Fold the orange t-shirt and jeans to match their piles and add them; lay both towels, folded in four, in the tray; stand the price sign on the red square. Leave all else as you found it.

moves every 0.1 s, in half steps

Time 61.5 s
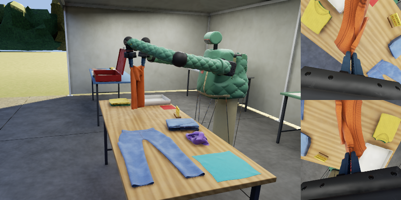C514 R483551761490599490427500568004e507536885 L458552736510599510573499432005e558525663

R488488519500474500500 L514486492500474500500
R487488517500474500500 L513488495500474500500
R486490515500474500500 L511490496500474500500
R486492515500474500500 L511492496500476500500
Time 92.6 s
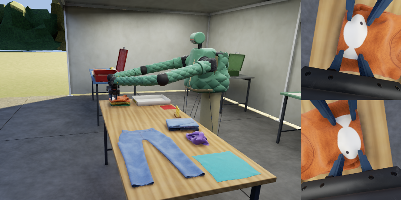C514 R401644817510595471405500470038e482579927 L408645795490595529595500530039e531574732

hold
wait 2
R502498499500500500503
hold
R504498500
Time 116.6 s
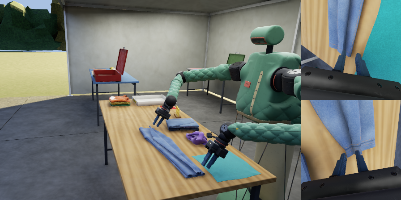C514 R513648637451586485418448474026e577575763 L574649499451586485582551526026e688566423

R513448502504500486500 L514450504504500486500
R508452502504500486500 L508452502504500486500
R505456497503500489500 L504456502503500489500
R503458494503500489500 L500456504503500489500e481476499
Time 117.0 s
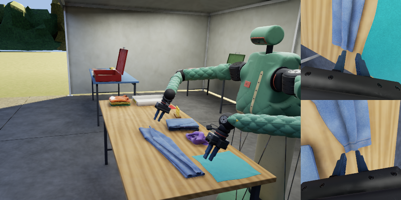C514 R514638637459590487414457473026e576570763 L575639500459590487586543527026e688562423

R505462488503500489500 L498460505503500489500
R505460484503500489500e475484475 L497460506503500489500
R507460480504500491500 L497462506504500491500
R510460476504500491500 L496460509504500491500
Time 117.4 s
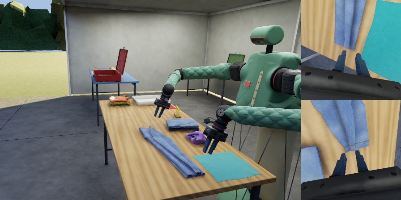C514 R515630633466593489411464472026e572566760 L574631501466593490589536528026e685557423

R511464471503500489500 L496462509503500489500
R510462469503500489500 L493462511501500490500
R512464464504500491500 L490462510501500490500
R512466461504500491500 L488464511503500489500
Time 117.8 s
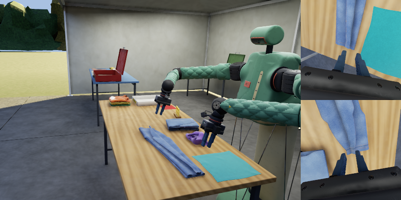C514 R517623625473596492409472471026e566565753 L572623503473596492592528529026e680554423

R513466458503500489500 L486466512504500491500
R512466456503500489500 L485466513504500491500
R514468451503500489500 L481466515503500489500
R514470448502500492500e462492441 L478468515501500490500
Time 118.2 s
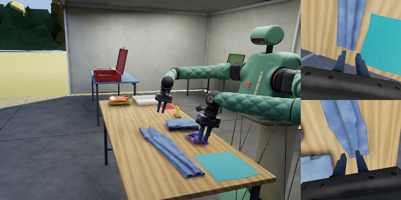C514 R520616615481598494407480470026e559563743 L568616506481598494594520529026e673552425

R512472452502500492500e465490442 L479472512502500492500
R512476456502500492500 L481476511502500492500
R511482466502500495500 L484480509502500495500
R508488477501500497500 L489486509501500497500
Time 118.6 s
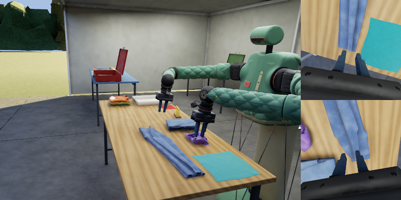C514 R522612606486599496406485470026e553561733 L564612508486599496594515529026e667550427

hold
hold
hold
hold
hold
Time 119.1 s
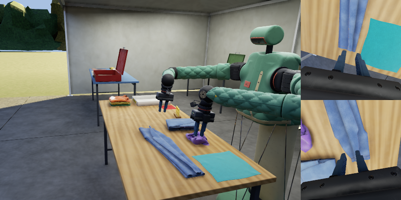C514 R522612605486599496406486470026e552561732 L563612508486599496594514529026e666550427

hold
hold
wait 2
R497506495501500497506 L495504507501500497504
R492516486502500495517 L487514514502500495512
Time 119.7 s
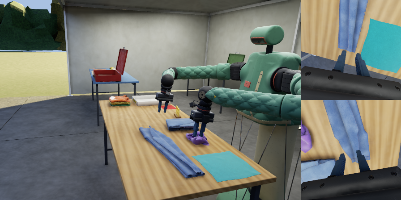C514 R521613604488599497406487470041e552561731 L562613509488599496595513530026e665550427

R487528477502500492500 L480528521502500492500
R487534473503500489510 L474534524503500489521
R486538471503500489500 L473538525503500489500e441518526
R488538475503500489511 L477538524504500491529e446516526
